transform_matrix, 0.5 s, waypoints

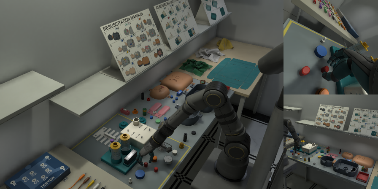R 430 163 31, -1 0 -100, 63 77 -1, 29, tips 13 18 104, 20 60 105, 5 61 105. Base. Camera -68 885 1018, 49 -68 -55, -81 -58 0
matrix: -0.773 0.634 -0.006 0.430 0.635 0.773 -0.005 0.163 0.001 -0.007 -1.000 0.031; gripper: 0.029; thumb: 0.013 0.018 0.104; index: 0.020 0.060 0.105; middle: 0.005 0.061 0.105
base: 0.000 0.000 0.000

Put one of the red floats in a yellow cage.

matrix: -0.773 0.635 -0.005 0.430 0.635 0.773 -0.005 0.163 0.001 -0.007 -1.000 0.023; gripper: 0.016; thumb: 0.013 0.025 0.104; index: 0.020 0.055 0.105; middle: 0.005 0.054 0.105
